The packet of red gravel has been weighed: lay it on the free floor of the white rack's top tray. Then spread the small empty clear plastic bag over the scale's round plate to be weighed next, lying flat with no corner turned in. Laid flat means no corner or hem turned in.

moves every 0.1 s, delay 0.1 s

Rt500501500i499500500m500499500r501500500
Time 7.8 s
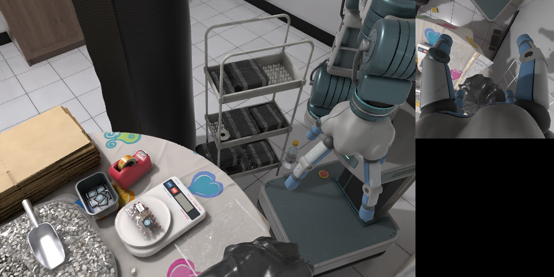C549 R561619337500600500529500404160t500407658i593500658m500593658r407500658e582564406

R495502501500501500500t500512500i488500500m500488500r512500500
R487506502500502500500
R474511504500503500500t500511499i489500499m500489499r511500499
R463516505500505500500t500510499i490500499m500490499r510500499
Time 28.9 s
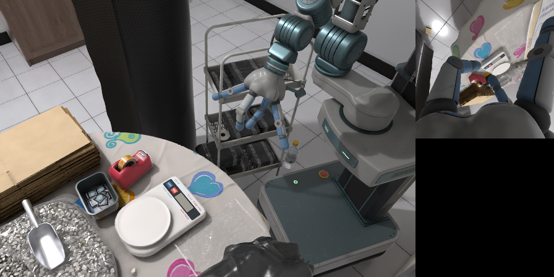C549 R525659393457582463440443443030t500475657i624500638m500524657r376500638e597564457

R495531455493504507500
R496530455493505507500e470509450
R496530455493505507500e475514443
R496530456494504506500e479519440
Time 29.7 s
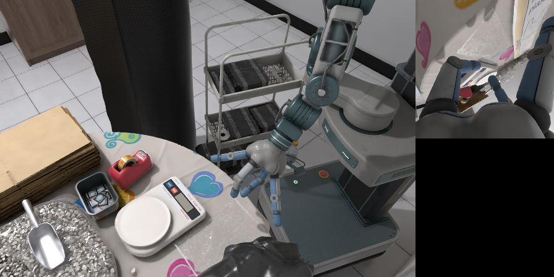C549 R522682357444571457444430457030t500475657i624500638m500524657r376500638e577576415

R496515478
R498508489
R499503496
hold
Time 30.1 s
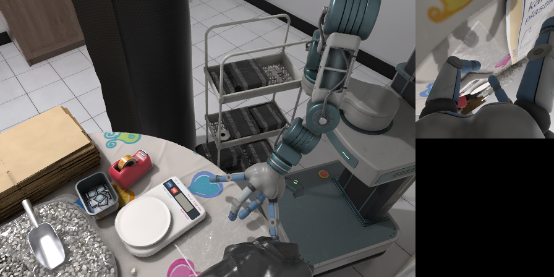C549 R521688349444571457444429457030t500475657i624500638m500524657r376500638e575580408

hold
R499503501
R499507501
R499511501
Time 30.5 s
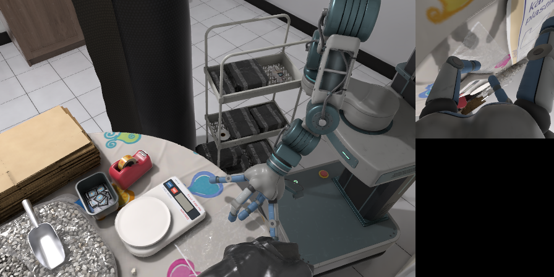C549 R520689349444571457444429457030t500475657i624500638m500524657r376500638e575581407

R499513501
R500513501
R501511501
R504507503
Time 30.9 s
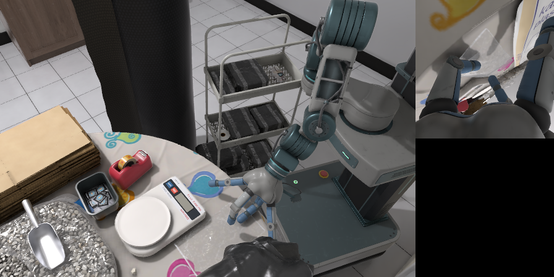C549 R520694350444571457444429457030t500476657i624500638m500524657r376500638e574584403

R509502507
R513501511t500498501
R516501512t500497502
R517501513
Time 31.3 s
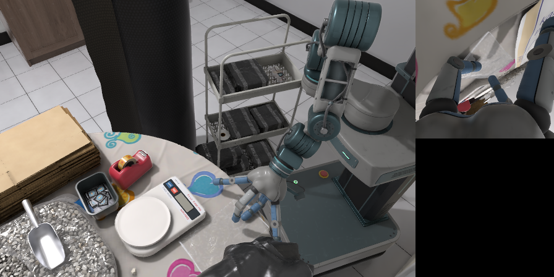C549 R526695354444571457444429457028t500478657i624500638m500524657r376500638e577583404

R516501513t500496502
R515501512
R511500510t500495502
R507496506
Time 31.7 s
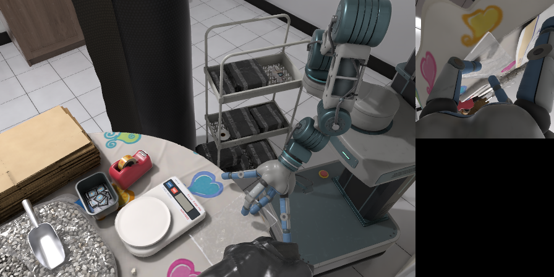C549 R531694358444571457444429457029t500477657i624500638m500524657r376500638e581582406

R503491502t500495502
R503489502
R506490505t500501499
R512494510t500502499
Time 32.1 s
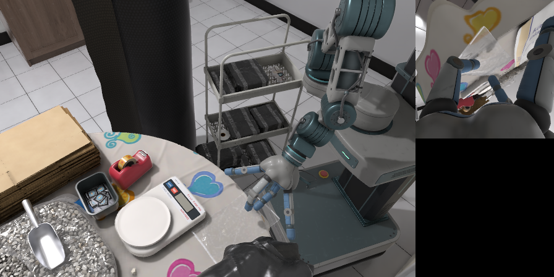C549 R533691359444571457444429457032t500473659i624500638m500524657r376500638e583579410

R518497514t500502499
R520500515
R519502514
R514503511
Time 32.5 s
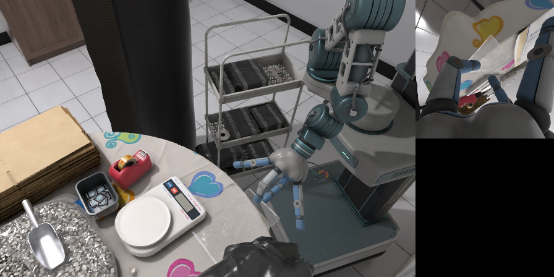C549 R541690366444571457444429457031t500475658i624500638m500524657r376500638e589578412

R508503506
R503502502
hold
hold
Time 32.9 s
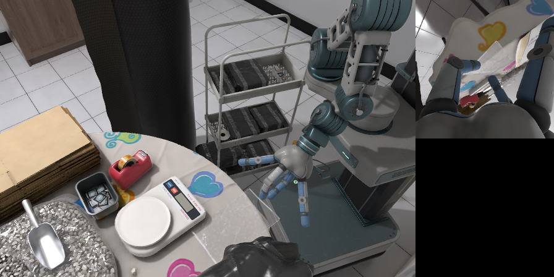C549 R543691367444571457444429457031t500475658i624500638m500524657r376500638e591578412

R500507500
R500516499
R498523498
R494524497
R489516493
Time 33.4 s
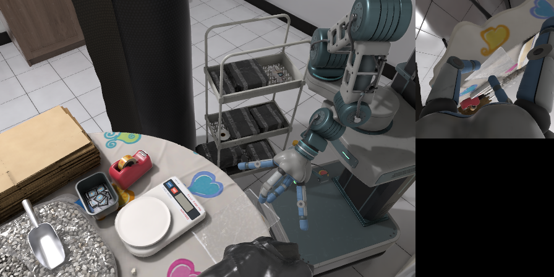C549 R542698366444571457444429457031t500475658i624500638m500524657r376500638e590586405

R487507490t500506500m500496501
R491500492
R497497498t500506499m500496500
R501496501t500504500m500494500
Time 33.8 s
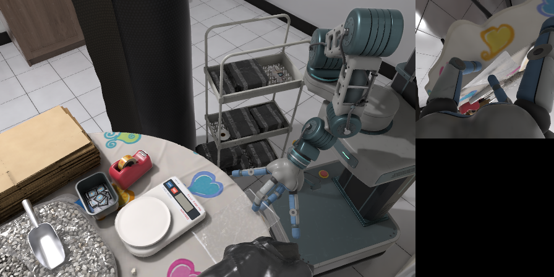C549 R538701363444571457444429457022t500480658i624500638m500522658r376500638e587587403

R502497502t500503499m500495498
R502497501t500502500m500497500
R502497501t500503499i499500501m500496498
Rt500499500i500500499m500501500
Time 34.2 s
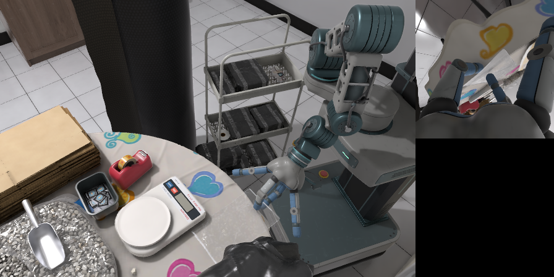C549 R539699364444571457444429457013t500484657i624500638m500516657r376500638e587586404

Rt500499501i500500499m500500501
Rt500504500i501500499m500498501
hold
Rt500505500m500495500
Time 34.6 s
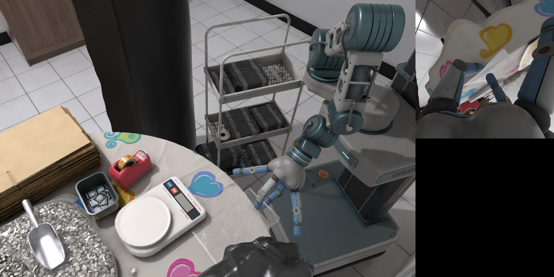C549 R539699364444571457444429457009t500487657i625500637m500515657r376500638e587585404

Rt500504500m500495500
Rt500504500m500495500
Rt500505500m500495500
Rt500505500m500495500
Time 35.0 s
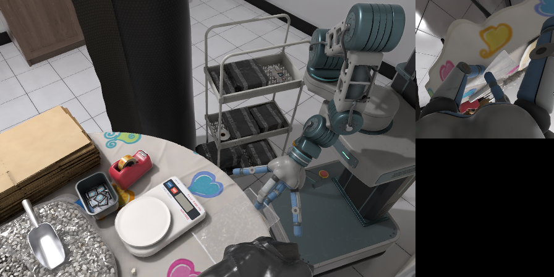C549 R539699364444571457444429457000t500492658i625500637m500510658r376500638e587585404

Rt500505500m500494500
Rt500507499m500492499
Rt500506497i499500501m500492496
Rt500510495i495500505m500486493r502500502
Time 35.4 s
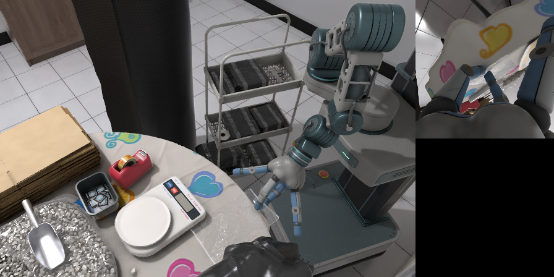C549 R539699364444571457444429457000t500492660i625500638m500511661r376500638e587585404

Rt500512494i493500506m500483491r507500506
R500499501i493500506r507500506
R500495500i493500505r507500506
R499490500i493500505r507500505
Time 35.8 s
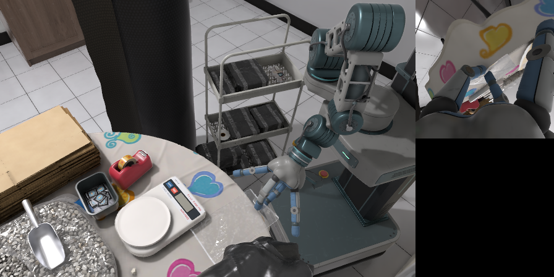C549 R539699364444571457444429457000t500493660i618500644m500511660r382500644e587585405

R498485500i493500505r507500505
R497481500i493500505r507500505
R497480499i493500505r507500505
R498480499i493500504r506500504
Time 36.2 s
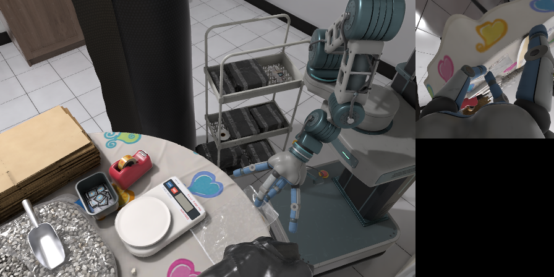C549 R538691364444571457444429457000t500493660i608500650m500511661r391500650e587579411

R498483499i494500503r502500501
R498487500i496500502r499500499
R499493500i495500503r500500499
Ri495500503r503500501
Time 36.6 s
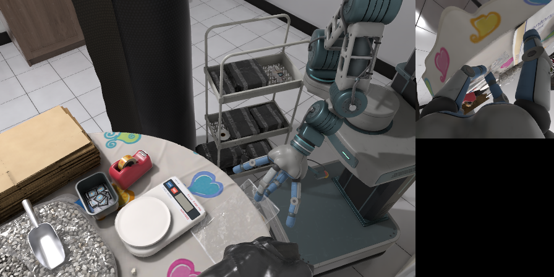C549 R537686364444571457444429457000t500493660i603500653m500511661r393500651e587575416

Ri496500502r505500503
Ri499500500r507500504
Rr506500503
Ri499500500r503500501
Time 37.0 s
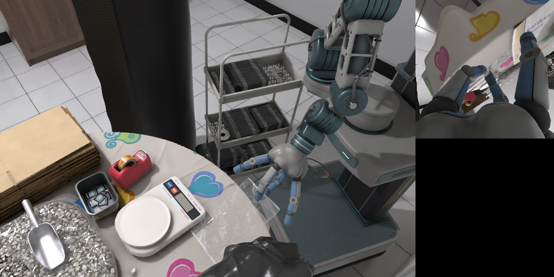C549 R537685364444571457444429457000t500493660i599500655m500511661r400500655e587575416

Rr502500501
Rr501500501
hold
Rr501500500
Rr499500499
Rr500500499
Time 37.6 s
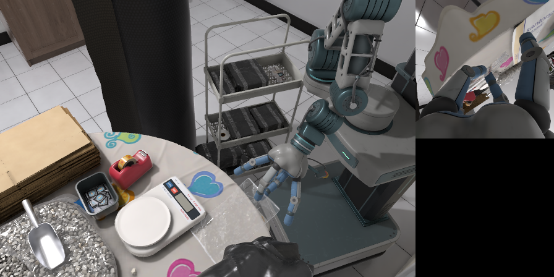C549 R537685364444571457444429457000t500493660i597500656m500511661r402500656e587575416

hold
Rr501500500
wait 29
R499493500
R498486500
R497479500
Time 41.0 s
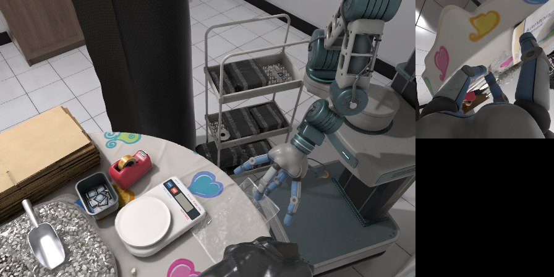C549 R537684364444571457444429457000t500493660i597500656m500511661r403500655e587573418

R496473501
R494465501
R491459502
R489455503
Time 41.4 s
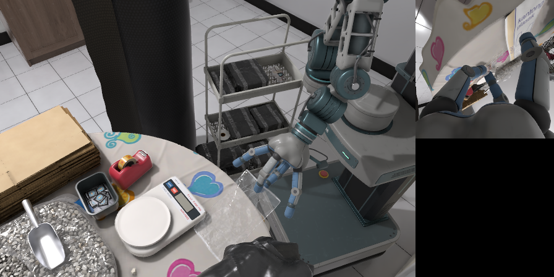C549 R534669364444571457444429457000t500493660i597500656m500511661r403500655e587567432

R487452504499500501500
R484452504
R481453505499500501500
R472453503
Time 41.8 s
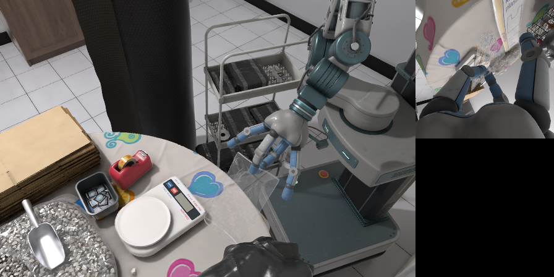C549 R530653366445571457444430456000t500484663i597500656m500503657r403500655e589564448

R463452500497501503500t500525489
R451460495495502506500t500535486
R439467493494502509500
R429477490493503511500
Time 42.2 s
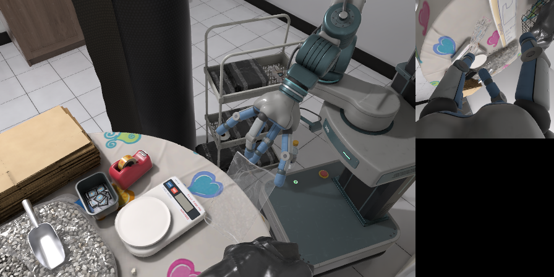C549 R521640363448572454443431456033t500442668i597500656m500494652r403500655e589564449

R495502500500500499500
Rm500500501
hold
R502501499m500497499
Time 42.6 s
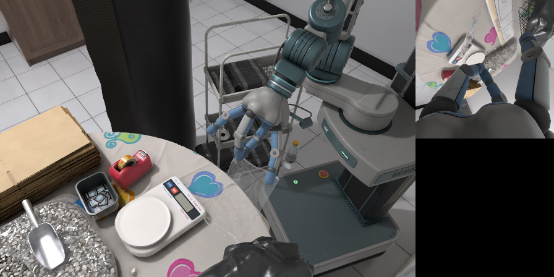C549 R519640364449573454442432456000t500487662i597500656m500497654r403500655e589564449

R501501499t500507496i506500497m500509504r493500497
Ri515500492m500510504r485500492
Rt500506496i519500489r481500489
Ri517500489m500509503r483500489
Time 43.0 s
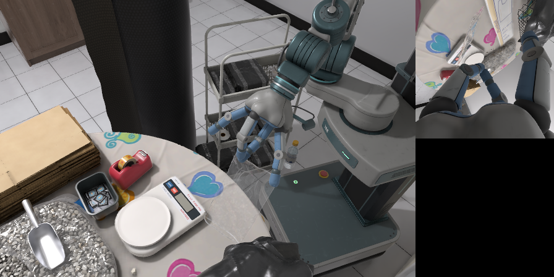C549 R520640364449572454443431456000t500487662i607500651m500499654r393500651e589564449

Rt500506496i511500491m500505501r489500491
Rt500506496i505500495m500500499r495500496
Rt500505497i502500499r499500499
R502500501t500504498m500499499
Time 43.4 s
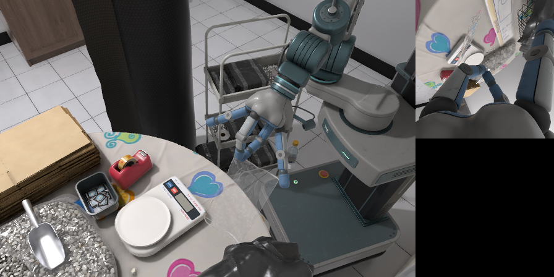C549 R520640363449572454443431455000t500491659i620500642m500505655r380500642e589564449

R508500503500500501500t500496499i501500499m500507501r499500499
R515500505500499502500t500486500i503500497m500517501r496500497
R522500507501498502500t500483501i504500497m500520502r496500496
R525500508501498502500t500488500m500515501
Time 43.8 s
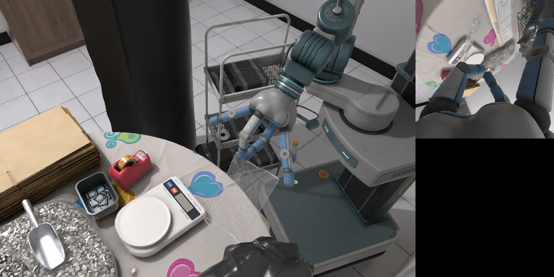C549 R524640365448571453445430455014t500482658i622500640m500515656r378500640e591564453

R525500508501498502500
R523504507m500502500
R518511504500499501500t500500499
R511516502500499501500
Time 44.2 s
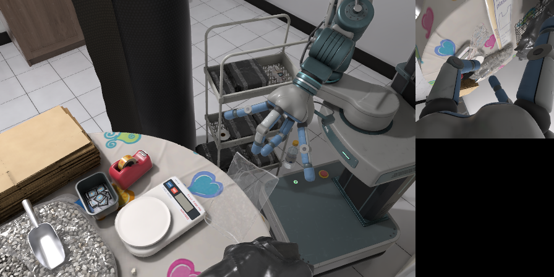C549 R535642368447570453448429453033t500474658i624500638m500526657r376500638e592565458

R504515500t500501500
R501511499e502499492
R500506500t500501500m500499501
hold
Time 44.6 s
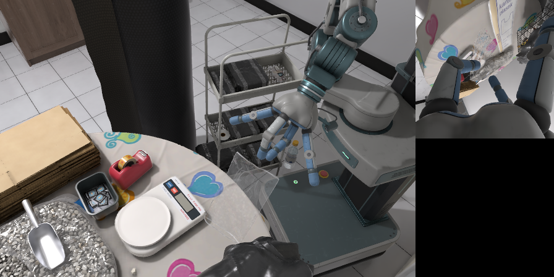C549 R536647368447570452448429453032t500475658i624500638m500526657r376500638e592564456

hold
Rm500499500
R500500499t500504500m500496500
R497503498502498498500t500505500m500494500
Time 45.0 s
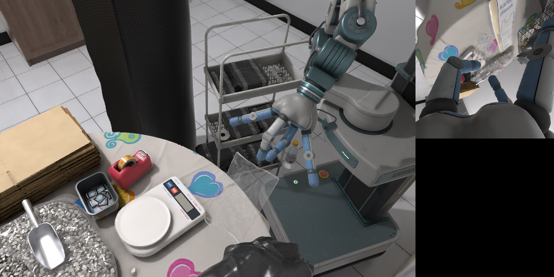C549 R536647368447570452448429453030t500475658i624500638m500525658r376500638e592564456

R493506496503495497500t500505500m500494500
R489512494503494497500t500502499m500497499
R488517493503494497500t500505498i498500502m500492497r502500502
R489518492t500501500i500500499m500498499r500500499
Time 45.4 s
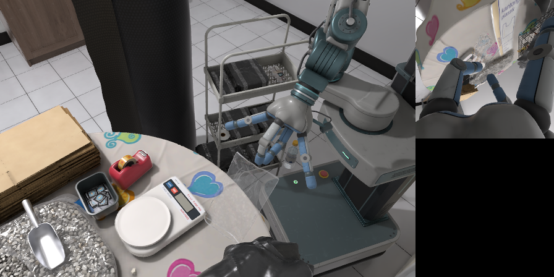C549 R532652366454574452449433446017t500481657i624500639m500518657r377500639e590564451

R491515492t500503499i499500501m500494498r501500501
R495509496500500500500t500504498i495500504m500493497r505500504
Ri493500506r507500506
R500500500t500498501i502500498m500505502r498500498
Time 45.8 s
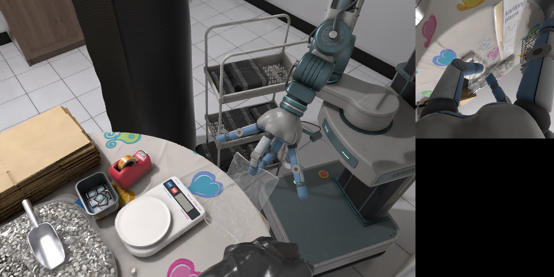C549 R530656364455575452449434445006t500486655i619500642m500510654r381500642e588564446

hold
Rt500497502
Rt500502501m500498501
Rt500503501m500497501
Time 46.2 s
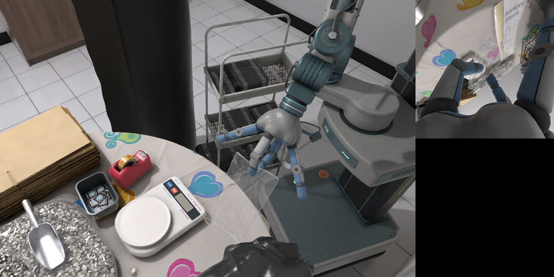C549 R530656364455575452449434445015t500483657i624500638m500517657r377500639e588565446

Rt500504500m500496500
Rt500505500m500496500
Rt500505500m500495500
Rt500505500
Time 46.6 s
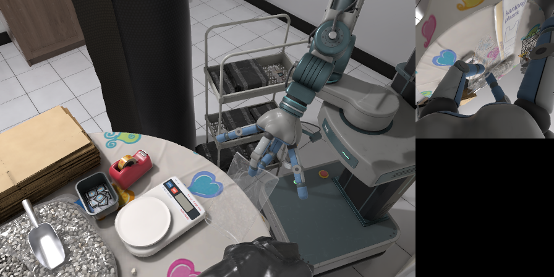C549 R530656364455575452449434445005t500488658i624500638m500511657r376500638e588565446

Rt500506499m500495500
Rt500501499m500495500
Rm500495500
R500497498m500494499
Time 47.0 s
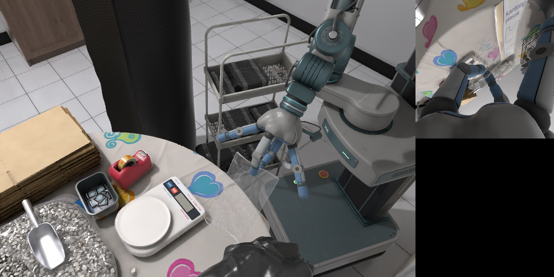C549 R530656364455575452449434445001t500488658i624500638m500508658r376500638e588564446

R501495499t500505498m500496498
R502494499t500509497i496500504m500492495r504500504
R502493498t500510496i493500506m500492495r507500506
R500500500500500500500
